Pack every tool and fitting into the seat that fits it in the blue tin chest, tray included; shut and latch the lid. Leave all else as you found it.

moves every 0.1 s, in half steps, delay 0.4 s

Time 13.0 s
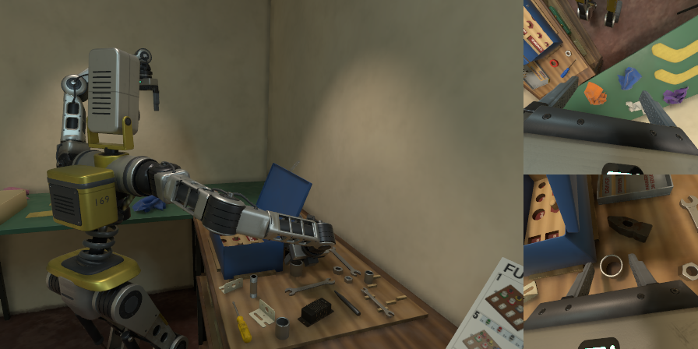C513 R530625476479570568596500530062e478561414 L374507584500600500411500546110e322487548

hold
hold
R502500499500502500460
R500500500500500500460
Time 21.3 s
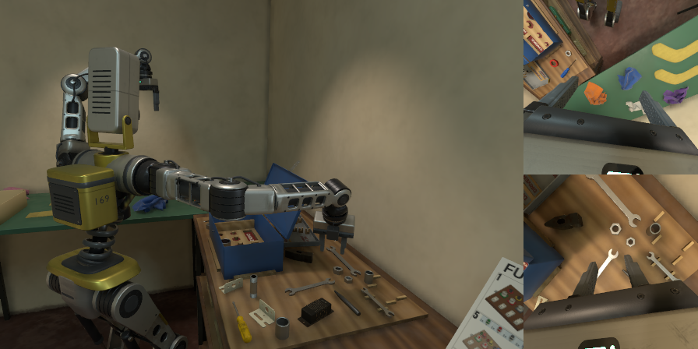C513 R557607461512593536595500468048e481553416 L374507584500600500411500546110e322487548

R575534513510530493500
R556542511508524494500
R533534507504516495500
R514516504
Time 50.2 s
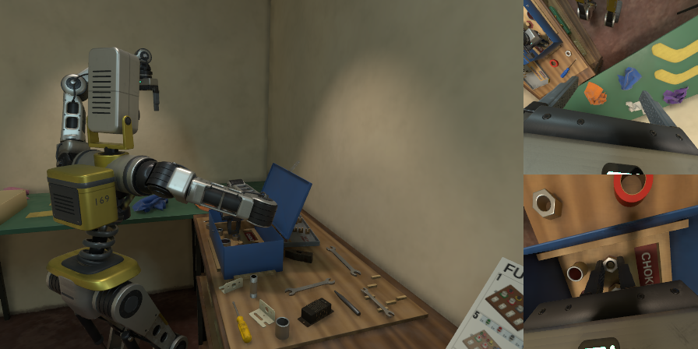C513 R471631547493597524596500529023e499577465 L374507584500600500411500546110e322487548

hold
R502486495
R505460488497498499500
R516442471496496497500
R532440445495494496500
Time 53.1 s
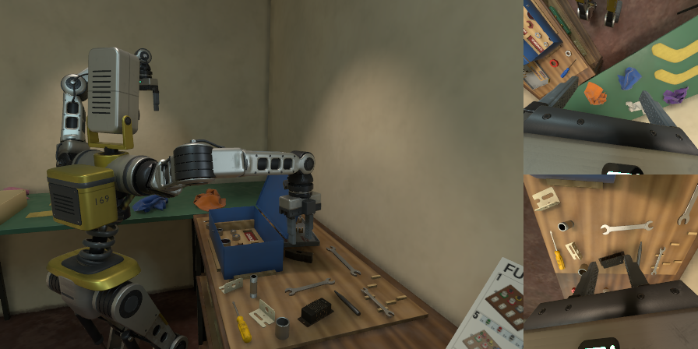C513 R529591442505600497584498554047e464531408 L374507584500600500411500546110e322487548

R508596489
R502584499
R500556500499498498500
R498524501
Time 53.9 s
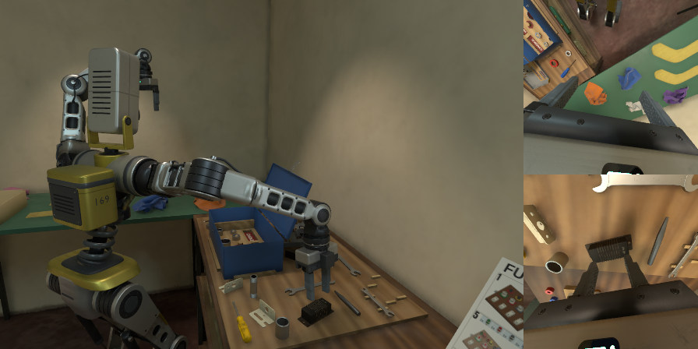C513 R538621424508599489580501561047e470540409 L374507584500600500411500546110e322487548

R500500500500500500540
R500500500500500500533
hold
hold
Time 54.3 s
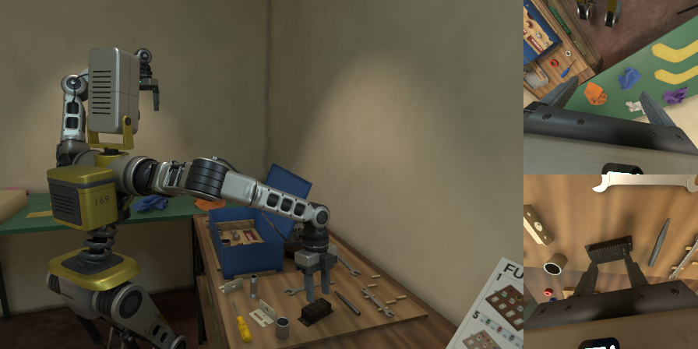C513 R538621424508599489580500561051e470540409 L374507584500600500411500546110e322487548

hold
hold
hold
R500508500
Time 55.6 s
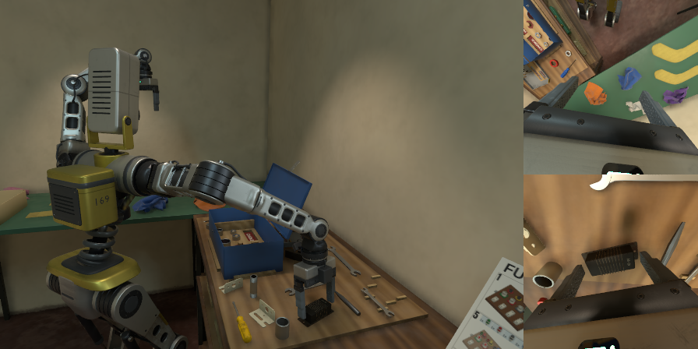C513 R537631424508599489580500561100e472542410 L374507584500600500411500546110e322487548

R500500500500500500460
R500500500500500500460
R500500500500500500460
R500500500500500500460
R500500500500500500490
R500500500500500500490
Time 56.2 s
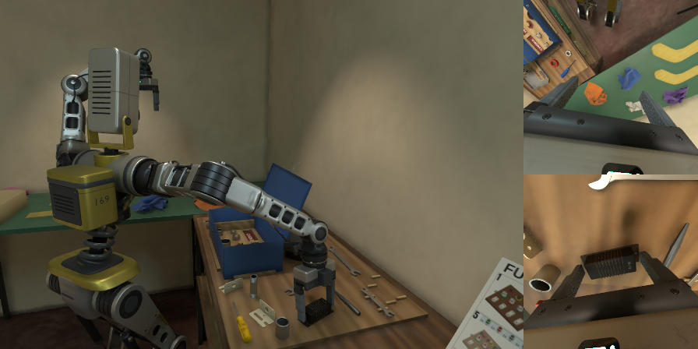C513 R537632424508599489580500561100e473542411 L374507584500600500411500546110e322487548

R500486500500500500490e493500495
R500458500500498500500e485494490
R497428504500490500500e475482486
R489408510501482502500e470474486
R480400522501478502500e465472485
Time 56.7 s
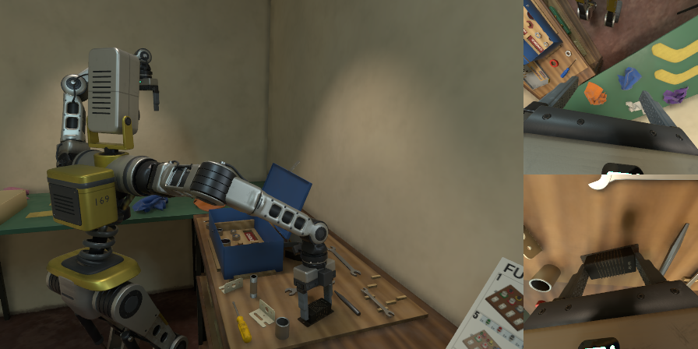C513 R537631424508599489580500561080e472543410 L374507584500600500411500546110e322487548

R467404536501478502500
R453420548501478502500
R441438559501476502500
R433458570501476502500
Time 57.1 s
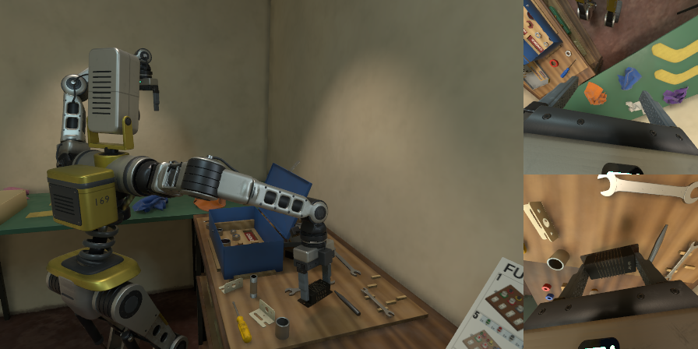C513 R535613427509599490572501569080e466538407 L374507584500600500411500546110e322487548

R428474574501478502500e476492493
R427484575501478502500
R425490576503476501500
R424494579503476501500
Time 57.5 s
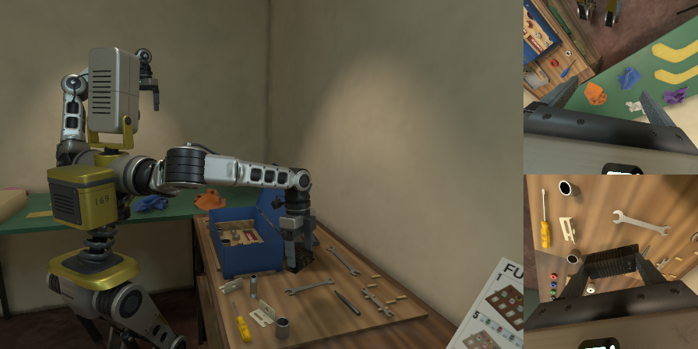C513 R525600437509599492560501580080e460533405 L374507584500600500411500546110e322487548

R428494581500478500500
R434498585501478502500
R439504591503476501500e551514520
R449510595503476501500
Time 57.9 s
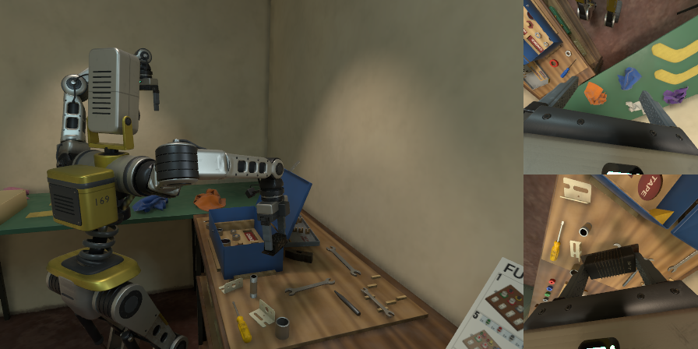C513 R507597456510599495543500590080e455530404 L374507584500600500411500546110e322487548

R459516598501476502500
R467522601500476500500
R477526603502476499500
R488530601503478501500
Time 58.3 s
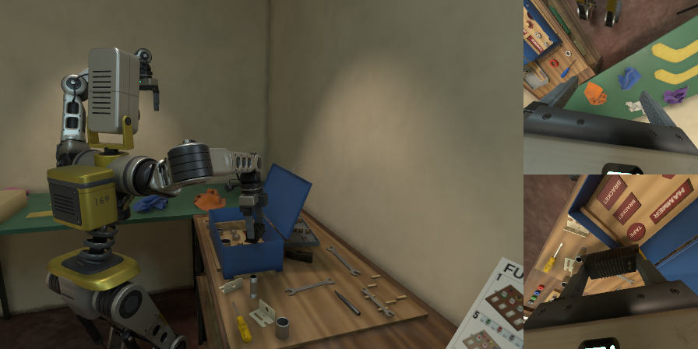C513 R495597473511599496528500596080e461531407 L374507584500600500411500546110e322487548

R497532601502478499500
R499534600502476499500
R501536599502476499500
R503536600499476498500
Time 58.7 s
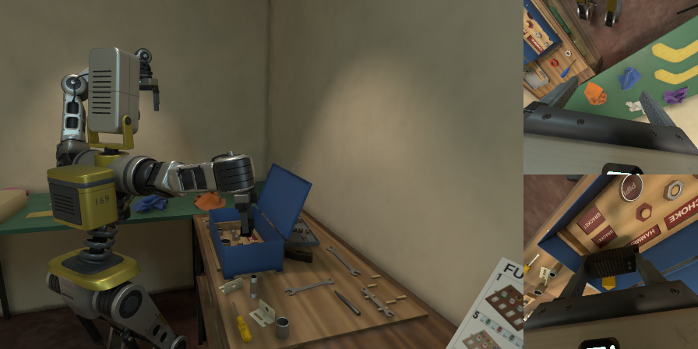C513 R489603495512599498511500599080e483539421 L374507584500600500411500546110e322487548

R503538600499476498500e520572602
R502540598501478497500e508558593
R504542593503478496500
R502546576502480499500
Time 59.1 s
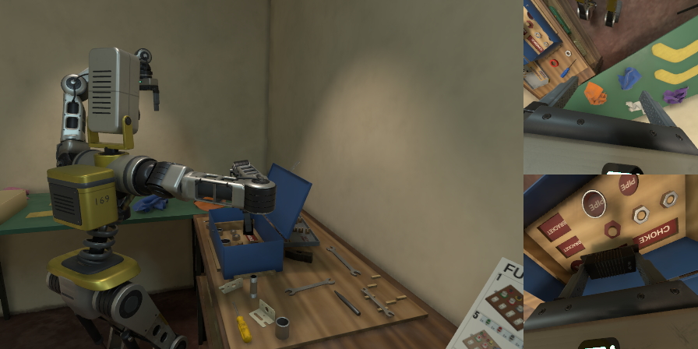C513 R489612520512599501491500600080e500564449 L374507584500600500411500546110e322487548

R502546551502484499500
R501534524502490499500
R501514506
hold
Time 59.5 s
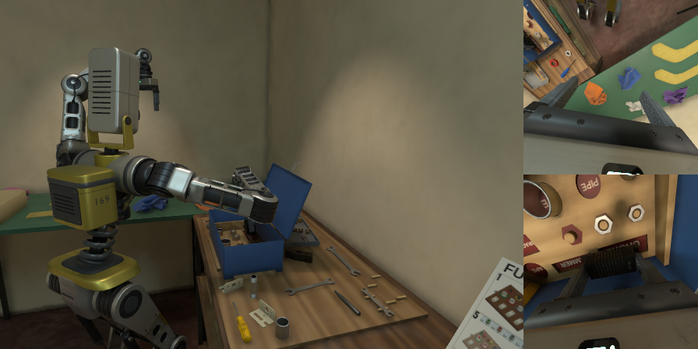C513 R489621538513599503476500597080e500574465 L374507584500600500411500546110e322487548

hold
hold
hold
R503498501
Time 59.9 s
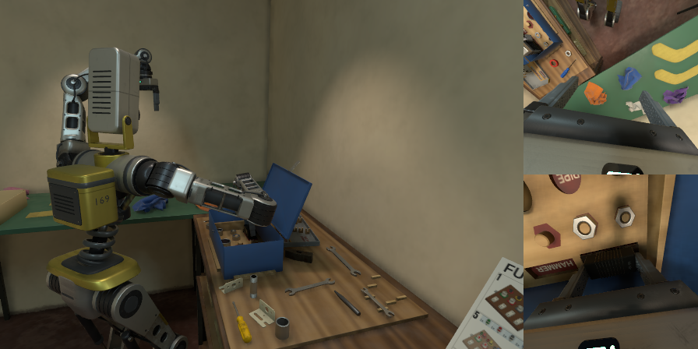C513 R489627543513599504470500596080e499578470 L374507584500600500411500546110e322487548

R503500501499500498500
R501504502
R498508501
R500514500
R500518500
hold
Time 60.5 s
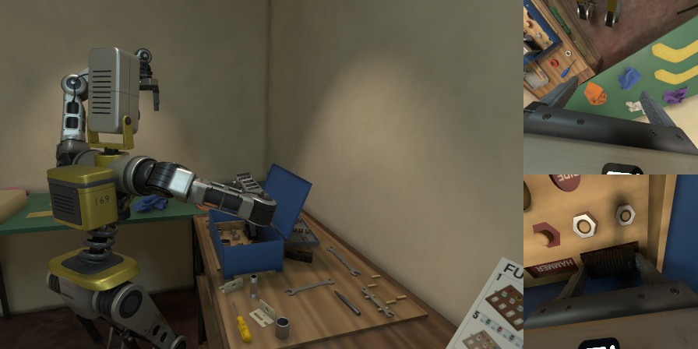C513 R490628543513599504470500596080e499578470 L374507584500600500411500546110e322487548

R500518500
hold
hold
R502498499
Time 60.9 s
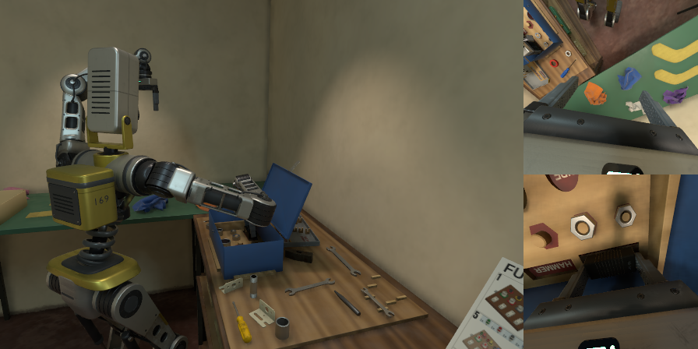C513 R490629543515599504471500596080e499579471 L373507584500600500411500546110e322487548

R500484500
R500482500500500504500
R498488501499500507500
R500502500498500505500
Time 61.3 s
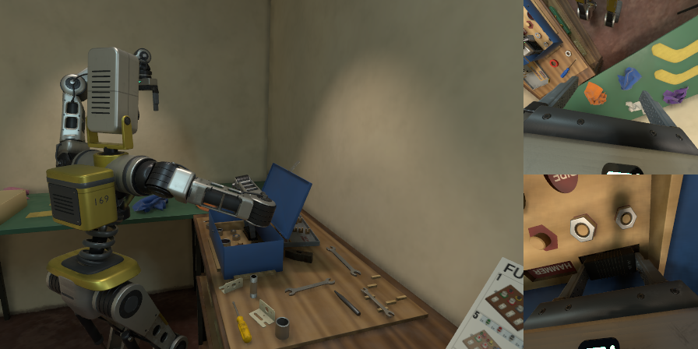C513 R489629543514599504471500596080e499579471 L373507584500600500411500546110e322487548

R500508500
R499514498
R499516498
R500514500
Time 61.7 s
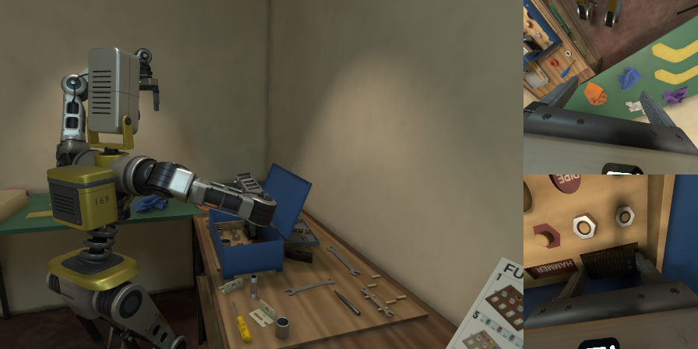C513 R490627543511599504471500596080e499578471 L374507584500600500411500546110e322487548

R500514500
hold
R502514499
hold
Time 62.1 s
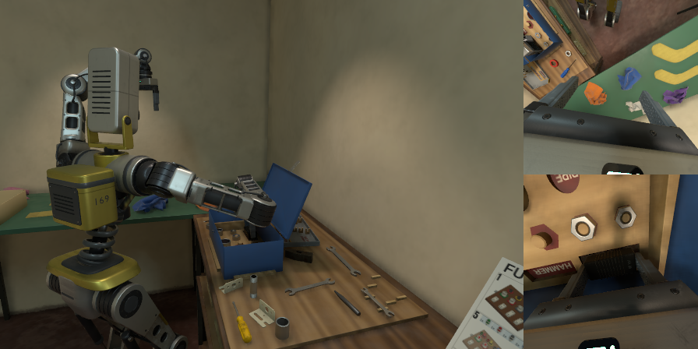C513 R489629543511599504470500596080e499579471 L373507584500600500411500546110e322487548

hold
hold
R502494499
R500480500500500500500
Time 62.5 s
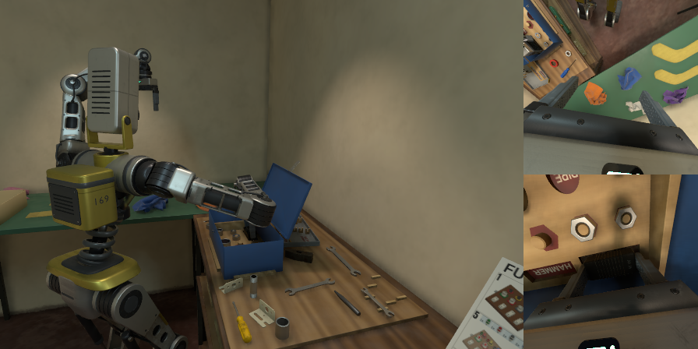C513 R489630543511599504470500596080e499579471 L373507584500600500411500546110e322487548

R498478501
hold
R497500499
R499508498
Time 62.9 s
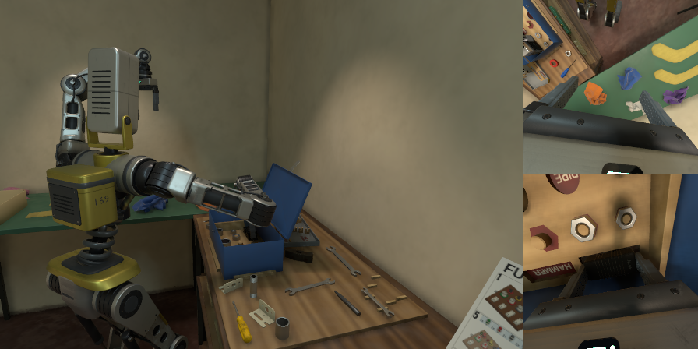C513 R489630543510599503470500595080e499579470 L374507584500600500411500546110e322487548

R499514498
R500516500
R501512502
R503506501
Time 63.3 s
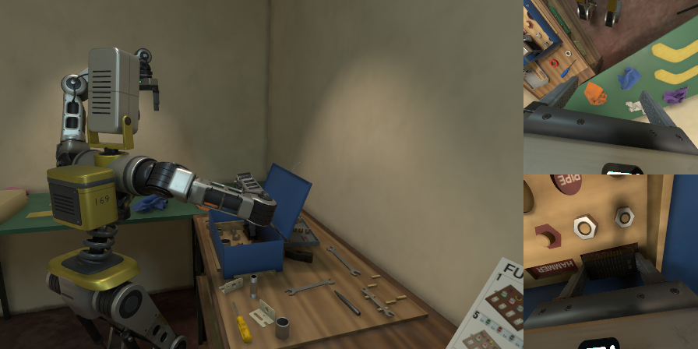C513 R489628543511599504470500596080e499578471 L374507584500600500411500546110e322487548

R503506501
R503508501
hold
hold
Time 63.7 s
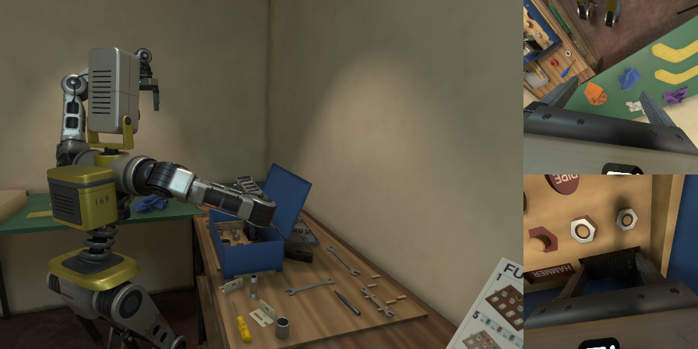C513 R489631543510599503470500596080e499579470 L374507584500600500411500546110e322487548

R500502500502500499507
R497498499
R497500499
hold
R500504500
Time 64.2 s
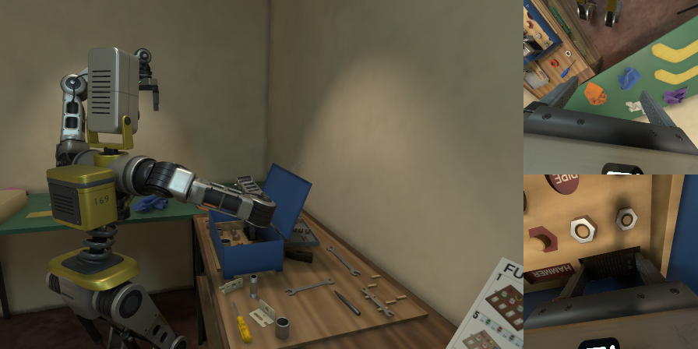C513 R489631543510599503470500596080e499579471 L374507584500600500411500546110e322487548

hold
R501506502
R501506502
hold
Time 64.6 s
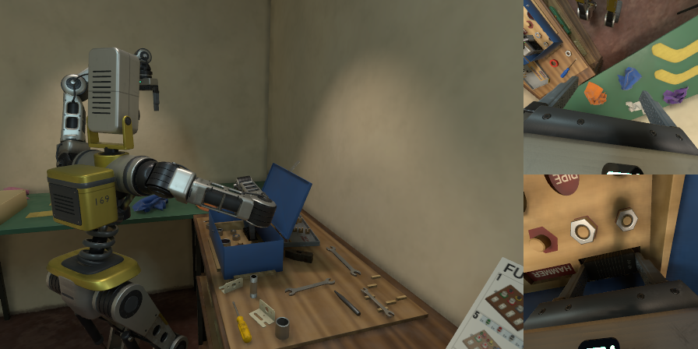C513 R489631543511599504470500595080e499579470 L374507584500600500411500546110e322487548

R500502500
R500502500
hold
R500504500500500500510
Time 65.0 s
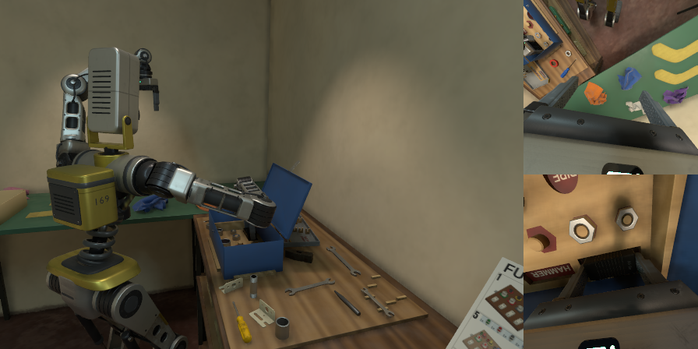C513 R489631543511599503470500595080e499579471 L374507584500600500411500546110e322487548

R500504500500500500506
hold
hold
R500496500
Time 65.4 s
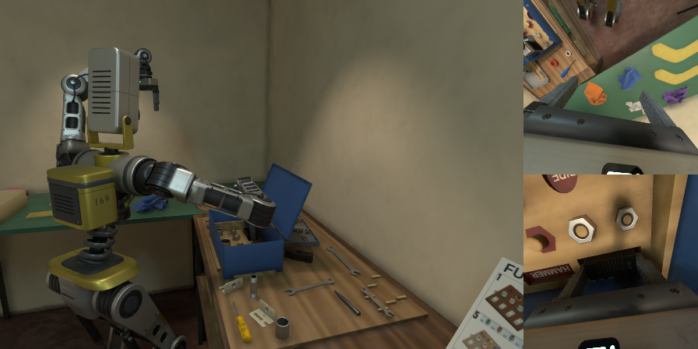C513 R489632543511599503470500595081e499579471 L374507584500600500411500546110e322487548

R500472500
R501438502
R501412502
R498400501
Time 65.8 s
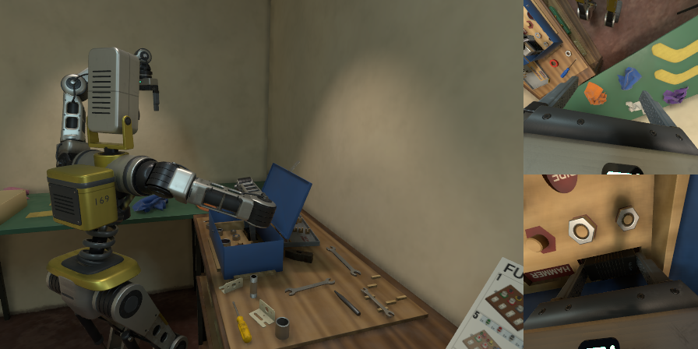C513 R489632543511599503470500596085e499580470 L374507584500600500411500546110e322487548

R488398507499500503500e507468526
R471406518497498504500e507456539
R443438533497498504500e503450557
R418472546498498505500e494460571
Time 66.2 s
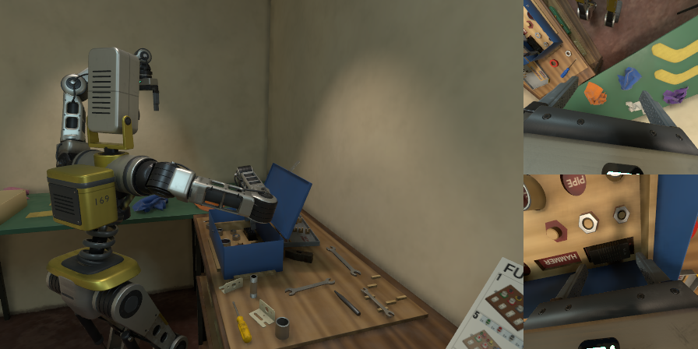C513 R489617543511599504470500595086e500576471 L374507584500600500411500546110e322487548

R407492551498498505500e486464580
R405498552498498505500e482458577
R405500552498498505500e474470579
R405502552498500505500e466486581
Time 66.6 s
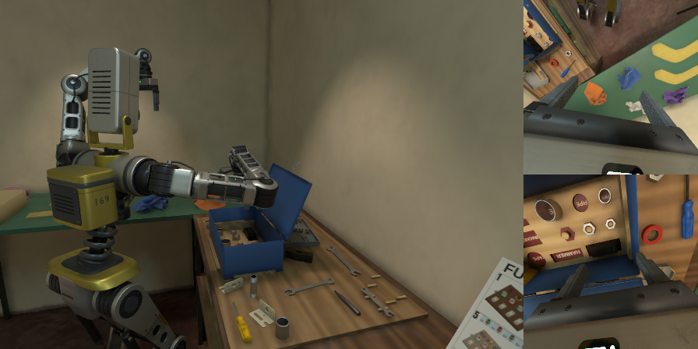C513 R477600550507600503469500595086e501565484 L374507584500600500411500546110e322487548

R406516550499498507500
R417536544499498507500
R447566528
R477590512499500503500
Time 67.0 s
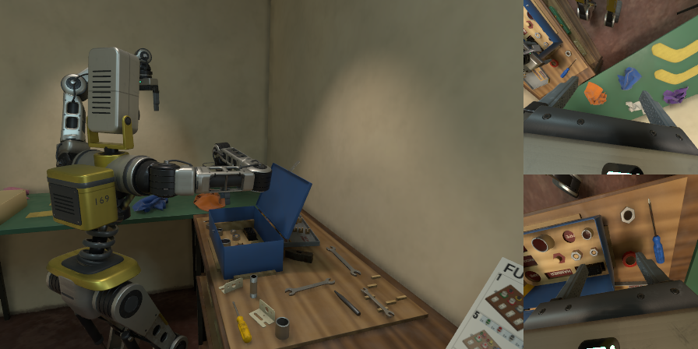C513 R459600560504600501468500595086e497559498 L374507584500600500411500546110e322487548

R495590503
R499572503
R500540500
hold
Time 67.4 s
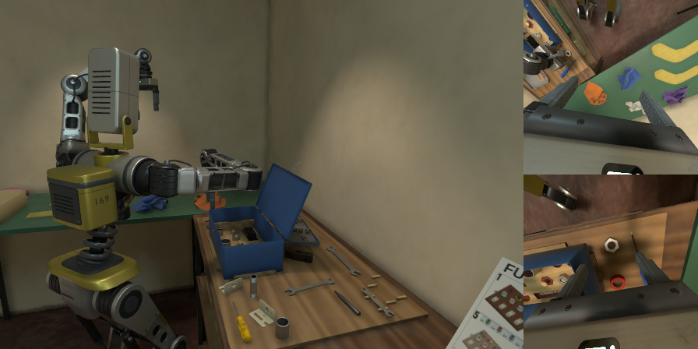C513 R444611568501600500467501595086e489562512 L374507584500600500411500546110e322487548

hold
R500500500
R500500500501500502470
R500500500
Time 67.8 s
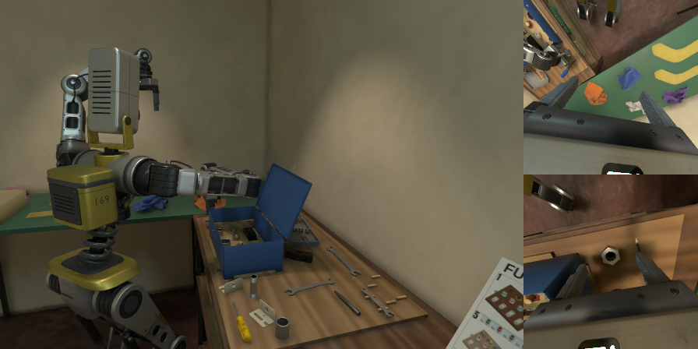C513 R444623568500600500467501594086e488570511 L374507584500600500411500546110e322487548

hold
hold
R500502500
R502516499499498498500
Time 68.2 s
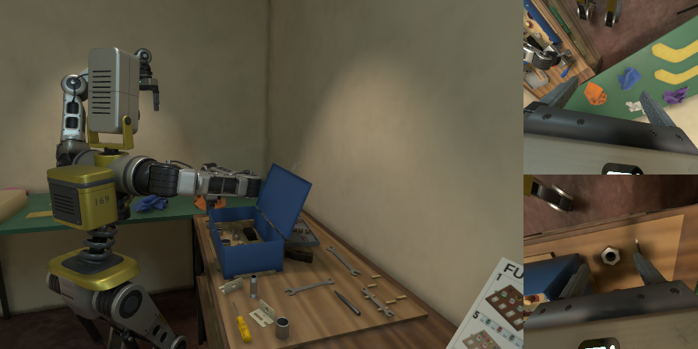C513 R444623568499600500467500594063e488570511 L374507584500600500411500546110e322487548

R502532499
R503538501
R501538502
R500530500
R500520500
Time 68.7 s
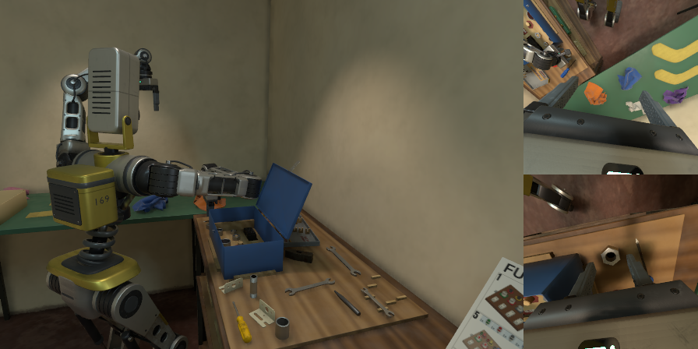C513 R444626568500600500466500594056e488571511 L374507584500600500411500546110e322487548

R500510500
hold
hold
hold
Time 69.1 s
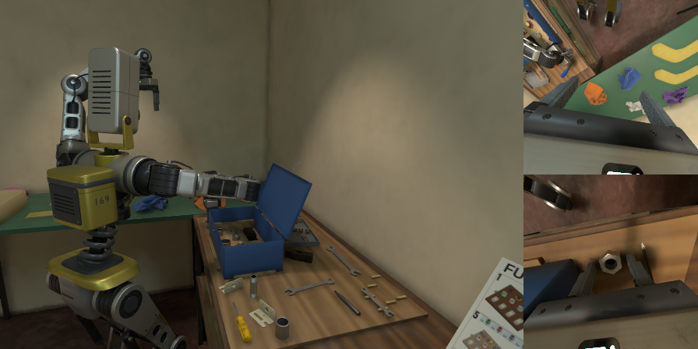C513 R444633568500600500466501594056e487574510 L374507584500600500411500546110e322487548

R500500500500500500460
R500500500500500500460
R500500500500500500460
R500500500500500500490
R500484500500500500490
